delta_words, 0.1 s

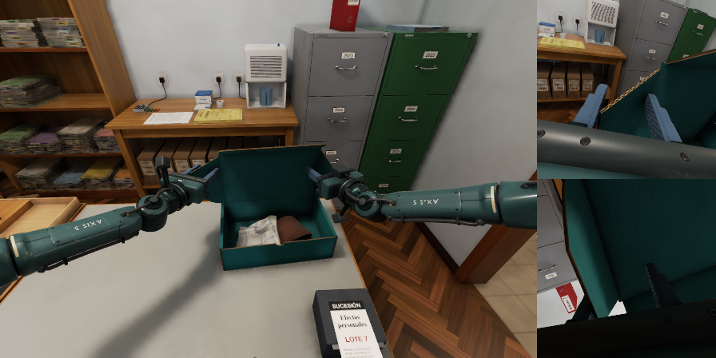R 142 370 572, -42 10 90, -91 -1 -42, 51. L -177 369 557, 33 10 94, 94 0 -34, 51. Base. Head -3 36. Camera 596, 0 58 81, 100 0 0

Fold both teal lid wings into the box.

R left 7 down 1 near 5 cw 5 close 19 L right 7 up 1 near 3 ccw 5 close 19 B500500500
